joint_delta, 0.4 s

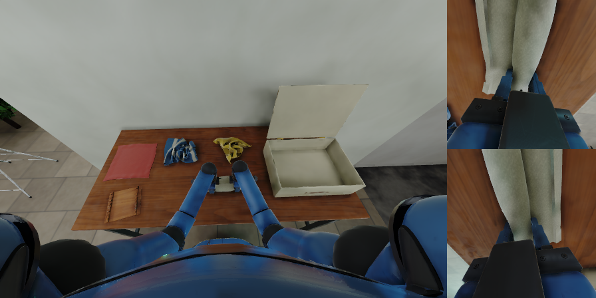R joints -17 6 86 0 -92 -73, 457 -97 16, 0 0 -100, 100 1 0, 41. L joints -24 8 84 0 -92 -66, 453 52 16, 0 0 -100, -100 0 0, 38. Torso joints 756. Base. Camera 104 -3 874, 60 -2 -80, -4 -100 0

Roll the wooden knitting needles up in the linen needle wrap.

R500500503500498502498 L500501501500497497498 B500500500
